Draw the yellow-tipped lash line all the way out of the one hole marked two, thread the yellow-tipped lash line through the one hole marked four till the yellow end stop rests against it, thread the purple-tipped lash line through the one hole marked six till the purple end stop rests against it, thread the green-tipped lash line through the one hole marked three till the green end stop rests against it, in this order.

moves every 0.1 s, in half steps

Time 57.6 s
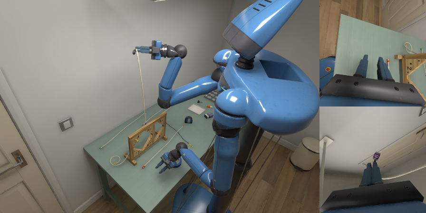C537 R472593494400498501498592462004e516672488 L509777439441579485440468573029e585722380

R502504379485488496500
R502526382486488488500
R499544388487488482500
R497558395487488480500
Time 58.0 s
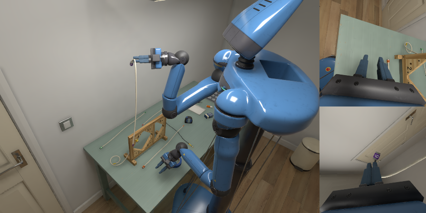C537 R472597464401505491509586451004e524674467 L509777439441579485440468573029e585722380

R495572406488488477500
R495584416490490473500
R496592424492490469500
R495596429491492467500
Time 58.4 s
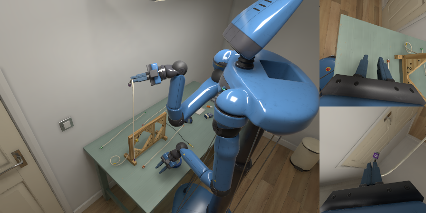C537 R471615445405524482530578445004e533681459 L509777439441579485440468573029e586722380

R494598432492492466500
R496600434492490466500
R497602435492492466500
R495602436492492466500
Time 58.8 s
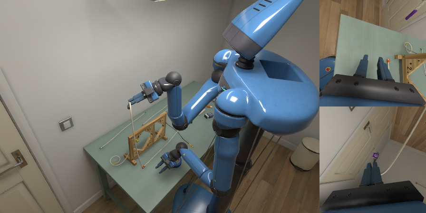C537 R470637430415546475551564443004e538687458 L509777439441579485440468573029e586722380

R495602436492492466500
R495600436492492469500
R500592450494492472500
R509584478498496477500
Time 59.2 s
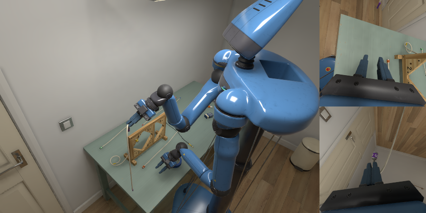C537 R469660417430563468568547444004e542692460 L509777439441579485440468573029e586722380

R518576511503500488500
R529570543509504496500
R537564563513506500500
R537562567512506503500
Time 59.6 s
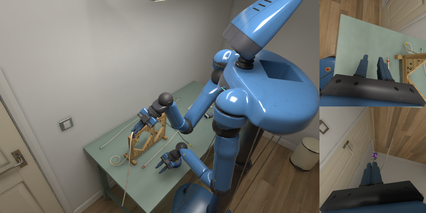C537 R475676424433569473569546445004e550702466 L509777439441579485440468573029e586722380

R539562566514506502500
R538564564514506502500
R535564564514506502500
R536562565514508502500
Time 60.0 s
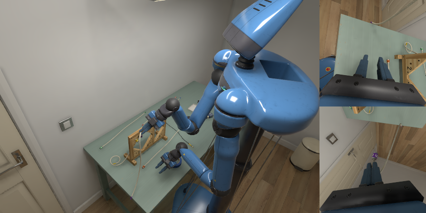C537 R483690438430569482566553447004e562713477 L509777439441579485440468573029e586722380

R538558569516508501500
R541554572520508500500
R543552575523510498500
R547550580526512498500
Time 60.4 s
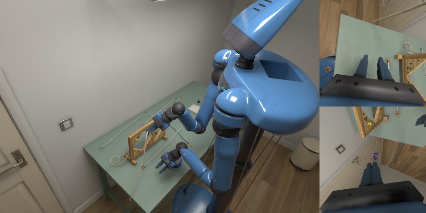C537 R492702454429571497563560451004e576720487 L509777439441579485440468573029e586722380

R550542587530514497500
R553536595535516494500
R556530598538518491500
R556528598540518493500
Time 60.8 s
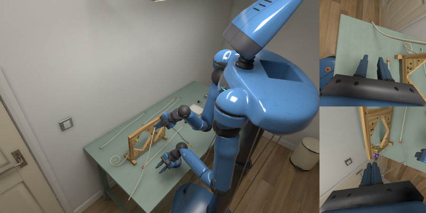C537 R502710472432571519560568459004e589724496 L509777439441579485440468573029e586722380

R556530595538518491500 L497500502499498498500
R556536595533516488500 L493502508498494497500
R554546592525516484500 L485506516492488493500
R551558589518514481500 L473512527486482491500
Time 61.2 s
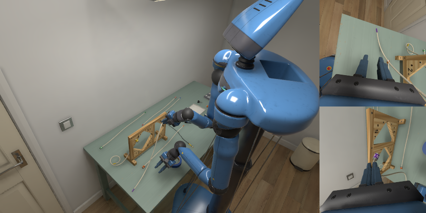C537 R516719496443568547562573471004e603724506 L507777440444580480435472571029e583723385

R548568584511512477500 L463514540479476486500
R543576578503510473500 L455516551474468485500
R540574570500510473500 L457514552472468486500
R535568561498510477500 L465506546474472489500
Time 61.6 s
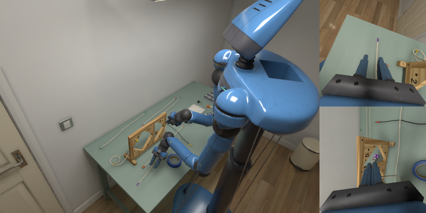C537 R525735513461574554573561469004e616722510 L498781450459579455419492559029e566722411

R528552544497508482500 L476502535481478494500
R520534527499504488500 L488500524486488498500
R512518513500502493500 L496500511493494500500
L498500504
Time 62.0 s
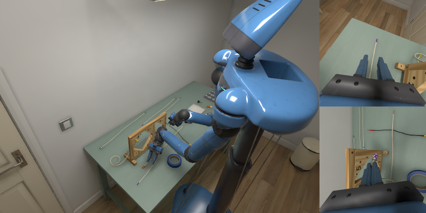C537 R529743520470578554577553465004e621721509 L494781456467574442413500550029e556717426

L500500500502500499500
hold
hold
hold
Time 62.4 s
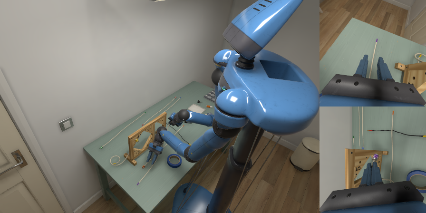C537 R530743520471579554577553465004e620721508 L494781456467574442413500549029e556717426

hold
L495504494
L487512482500502500500
L476522468500504500500
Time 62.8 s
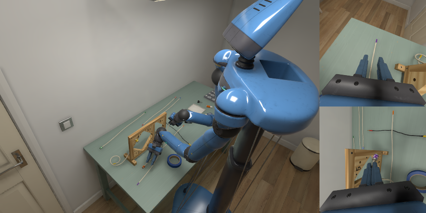C537 R530743521471579554577553465004e620721509 L493783455467574442413500550029e556717425

L465532453500506500500
L455538443500506500500
L453540440500506500500
L464538452500506500500
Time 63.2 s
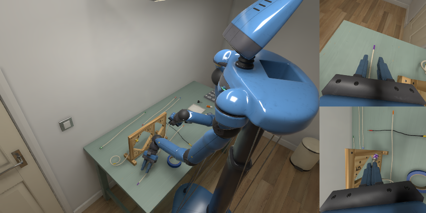C537 R530743520471579554577553465004e620721509 L485790445465575443415500553029e554718421

L475534466498506501500
L484528482
L493524490
L498524497
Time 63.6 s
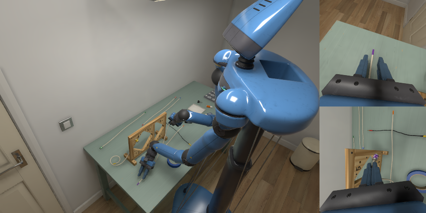C537 R530743520471579554577553465004e620721509 L480798438463574444417501555029e552718420

L497526500
L499524498
L500518500
L501510502
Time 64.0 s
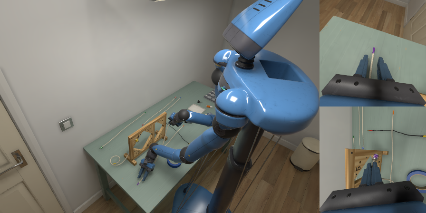C537 R530743520471579554577553465004e620721509 L480803438463574444417500556029e549716423

hold
hold
L502500499502500499471
hold
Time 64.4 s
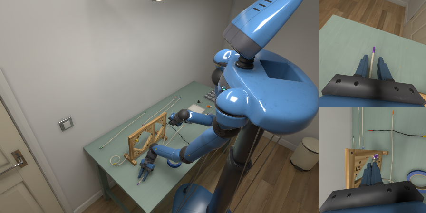C537 R530743520471579554577553465004e620721509 L480803438463574444417500556029e549716423

hold
hold
hold
hold
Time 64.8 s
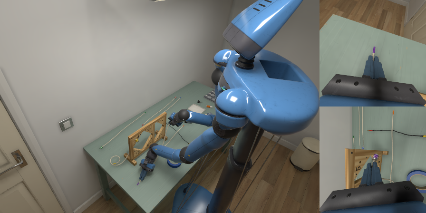C537 R530743520471579554577553465004e620721509 L480803438463575444417500556005e549716423

hold
hold
R500510500497500502500 L500486500
R497524500491500504500 L498470501
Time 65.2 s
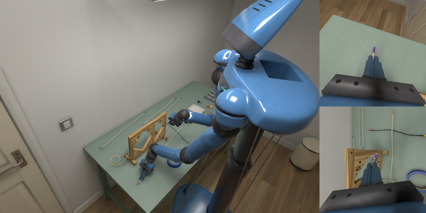C537 R530744520470579554577553464004e621721508 L480802438463575444417500556004e550716422

R496546501483498508500 L504454505502504499500
R496568501477496512500 L508444511502512496500
R494590502469496515500 L518452531507528490500
R491606502462494519500 L528468551512544483500
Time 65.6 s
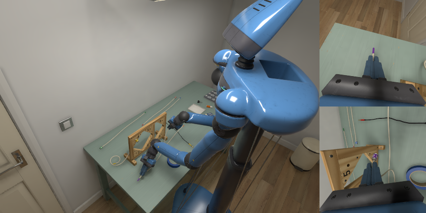C537 R528759521463585539574552457004e629718505 L481792441461578451424502564004e557720415

R490612503460494520500 L534482559515554484500
R488608501462496519500 L535490564516558485500
R488592501468496517500 L534492567514560489500
R486574501477498512500 L534492567514562495500
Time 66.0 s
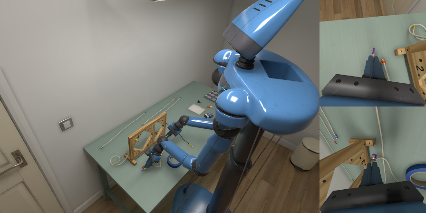C537 R526780521452586515569548446004e630717493 L488789453455586475453501588004e566723407

R486558501483498508500 L536492565514564499500
R486546498489498506500 L536492565514564505500
R485538496 L536492565513562510500
R480536497497500502500 L538492564511560514500
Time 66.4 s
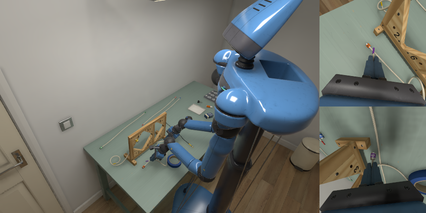C537 R523792521447585505567546442004e625719492 L496787468449586507499492600004e573724399

R478536497 L536492565512560519500
R478532497 L534492567512558523500
R480528497 L533492565510556527500
R488528497499500496522 L531494562510550530500
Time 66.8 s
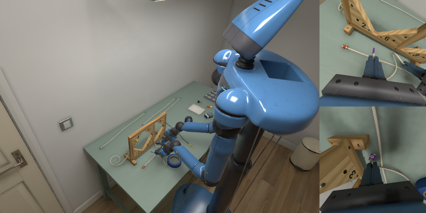C537 R517799520445584505566547441005e620721495 L505785484446574540549489587004e577724394

R496522498 L519496556507538527500
R497502500500500500500 L504496549504526519500
L489496536502514509500
R503498500 L484498522501504502500
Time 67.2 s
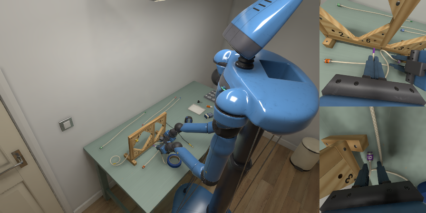C537 R516802520447584504567545441026e618721496 L506784495446564554567495574004e576724396

R508492501 L487502510
R514478502 L495500504
R525462504
R531450505498498501500
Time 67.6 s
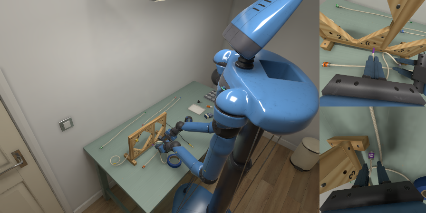C537 R518798520447585504567545441027e622720494 L505784496446564554567494574004e575724397

R527442500498494507500
R514434495497490512500
R490424483497482522500
R469416471497476532500
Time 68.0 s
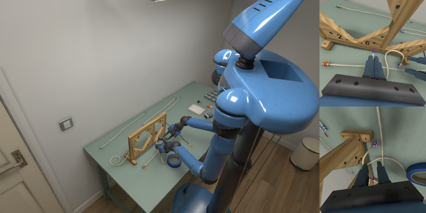C537 R522782519439579497567550446027e628717488 L505784496446564554567494574004e575724397

R455418463499474538500
R452432456501472542500
R456468458499472543500
R464504465497474542500
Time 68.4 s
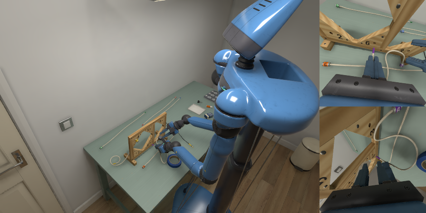C537 R514769511422561485561567457027e629717486 L505784496446564554567494574004e575724397

R476516478496482535500
R486514488497490522500
R492508496498496511500
R499504498500498503500
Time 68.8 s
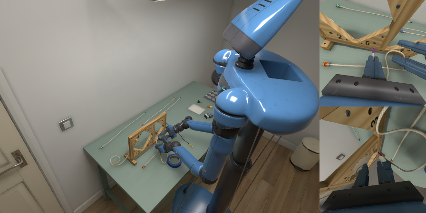C537 R509772507413542474550578462027e626718487 L505784496446564554567494574004e575724397

hold
hold
hold
hold
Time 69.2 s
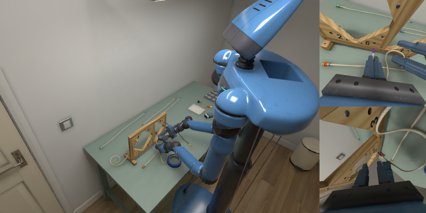C537 R509772507413542473549578462027e625718487 L505784496446564554567494574004e575724397

hold
L494498505
L489498508
L487498512
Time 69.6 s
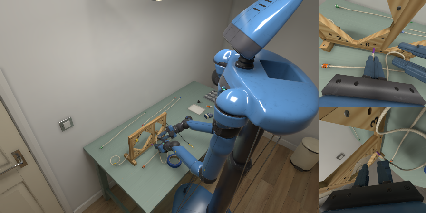C537 R509772507413542473550578462027e625718487 L503784497446564554567494574004e574724399

L487496512
L488498511
L490500510
L490498510
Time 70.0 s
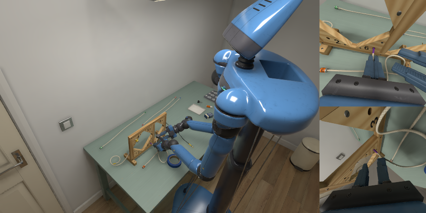C537 R509772507413542473550578462027e625718487 L501783500446564554567494574004e572724402

L490498507
hold
hold
hold
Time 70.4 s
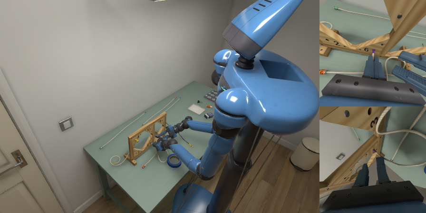C537 R509772507413542473550578462027e625718487 L500783500446564554567494574004e571724403

hold
hold
R500500510508502497503 L496500505
R502500523517504492500 L492500509
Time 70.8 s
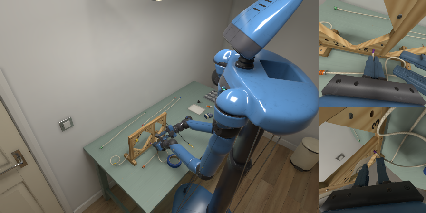C537 R509772508414545476551579465027e626718487 L499783501446564554567494574004e571724403

R511496539532506486500 L487500512
R522492553544508479500 L487500512
R531482559551510477500 L487500512
R540474560552510476500 L487498512
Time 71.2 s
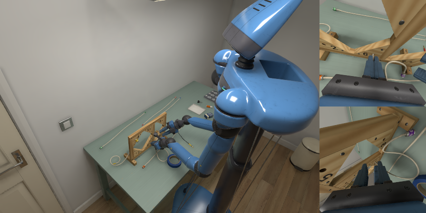C537 R515769520421561499561578489030e630716485 L496783504446564554567494574004e569723407

R550468557554510475500 L488500511
R553464555554510475500 L490500507
R551464555554508475500 L494498505
R549464556554508475500
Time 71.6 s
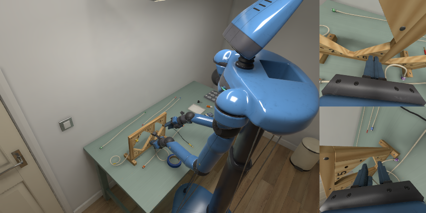C537 R526762532434569530575565514030e638713486 L494783505446564554567494574004e567723409

R547464560554510472500
R542462566555510469500 L500500500
R533460575552508466500
R519458583545504467500
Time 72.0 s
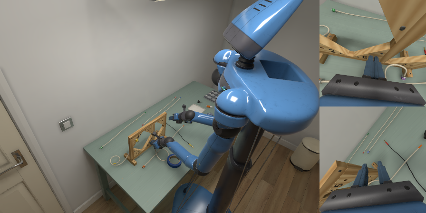C537 R534753547452564560588537530030e640713491 L494783505446564554567494574004e567723409

R495460584525498469500
R470464577503490473500
R443472565477484482500
R424478552457480489500
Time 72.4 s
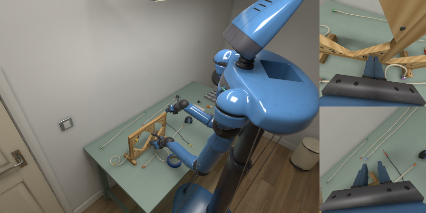C537 R527747561458572556590524536030e620720489 L494783505446564554567494574004e567723409

R412486533448476491500
R412496513447472489500
R416512488451472484500
R423526463455470476500
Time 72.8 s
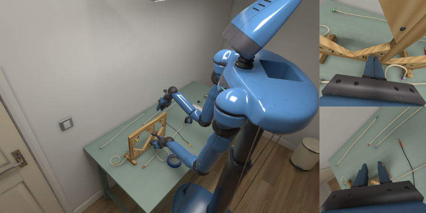C537 R506748563461591511584531544030e590724508 L494784505446564554567494574004e567723409

R432540436463468467500
R442552419470466463500
R452560409476466461500
R461562404481468462500
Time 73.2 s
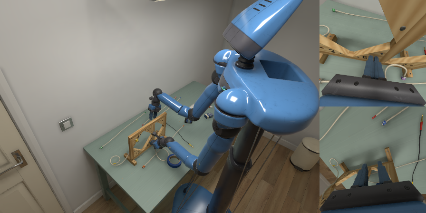C537 R494760545489598484578518560030e571719517 L494784505446564554567494574004e567723409

R466564403483470463500
R468562404482470466500
R473556413482472469500
R476550423483476473500
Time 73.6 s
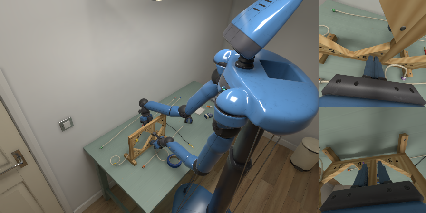C537 R487773525520594472566508574030e554712517 L494784505446564554567494574004e567723409

R480542440486482481500
R487536455489488486500
R493530468492492489500
R498526477495496494500
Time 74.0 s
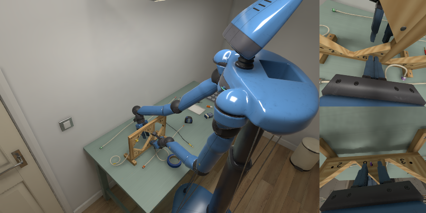C537 R485780516532589467561507579030e539702517 L494784505446564554567494574004e567723409

R500528487498498497500
R503528490497498500500
R502526493
R502526496500500500470
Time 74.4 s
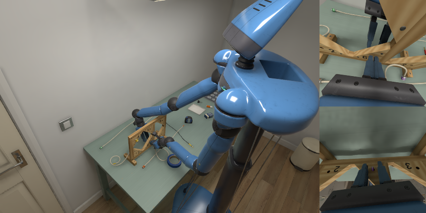C537 R485787513534588466560508580030e533696517 L494784505446564554567494574004e567723409

R502516499
R500504500
hold
hold
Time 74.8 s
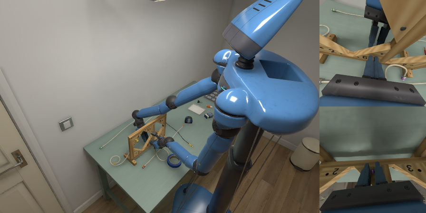C537 R485788513534588466560507580010e530693518 L494784505446564554567494574004e567723409

hold
hold
hold
hold
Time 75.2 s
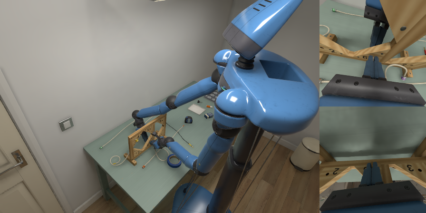C537 R485788513534588466560507580005e530693518 L494784505446564554567494574004e567723409

R501500502
hold
hold
R501500502501500502505 L500500500500502500526
